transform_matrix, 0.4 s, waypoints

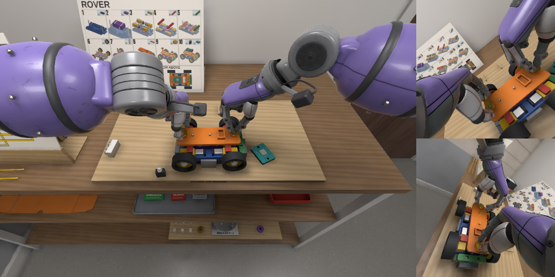R 502 -66 915, 0 -1 -100, 33 94 -1, 0, tips 15 39 125, 24 54 126, 7 53 126, -10 40 66. L 500 66 906, 0 0 -100, -99 11 0, 29, tips 16 -25 125, 24 -69 126, 6 -69 126, -10 -40 66. Base. Head 0 50. Camera 179 0 1254, 64 0 -77, 0 -100 0
right matrix: -0.944 0.330 -0.003 0.502 0.330 0.944 -0.005 -0.066 0.001 -0.006 -1.000 0.915; gripper: 0.000; thumb: 0.015 0.039 0.125; index: 0.024 0.054 0.126; middle: 0.007 0.053 0.126; ring: -0.010 0.040 0.066
left matrix: -0.106 -0.994 -0.002 0.500 -0.994 0.106 -0.003 0.066 0.003 0.001 -1.000 0.906; gripper: 0.029; thumb: 0.016 -0.025 0.125; index: 0.024 -0.069 0.126; middle: 0.006 -0.069 0.126; ring: -0.010 -0.040 0.066
base: 0.000 0.000 0.000
head: 0.001 0.874

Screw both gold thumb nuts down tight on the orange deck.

right matrix: -0.986 0.166 -0.003 0.502 0.166 0.986 0.000 -0.065 0.003 -0.001 -1.000 0.905; thumb: 0.017 0.057 0.118; index: 0.021 0.043 0.122; middle: 0.005 0.043 0.121; ring: -0.010 0.040 0.063
left matrix: 0.410 -0.912 0.001 0.500 -0.912 -0.410 0.000 0.066 0.001 -0.001 -1.000 0.907; thumb: 0.016 -0.024 0.125; middle: 0.006 -0.069 0.125; ring: -0.010 -0.040 0.065
